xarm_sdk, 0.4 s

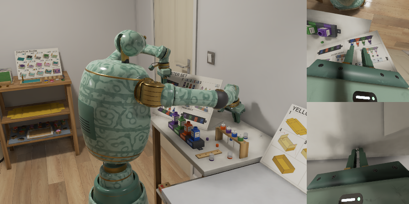R 701 -228 21, 35 1 -94, -1 100 1, 10. L 422 111 202, 0 -1 -100, 33 95 -1, 24. Base. Camera -589 -1201 691, 55 77 -33, 81 -59 -3
right.set_servo_cartesian([701.2, -227.7, 20.7, 179.5, 20.5, -179.8])
right.set_gripper_position(76)
left.set_servo_cartesian([422.1, 110.5, 202.0, -179.3, 0.1, 161.0])
left.set_gripper_position(184)
base.move(0.0, 0.0, 0.0)

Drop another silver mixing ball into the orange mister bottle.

right.set_servo_cartesian([687.9, -245.5, 56.9, 179.6, 20.5, -169.7])
right.set_gripper_position(0)
left.set_servo_cartesian([421.9, 110.6, 202.1, -179.3, 0.1, 161.0])
base.move(0.0, -0.2, 0.0)
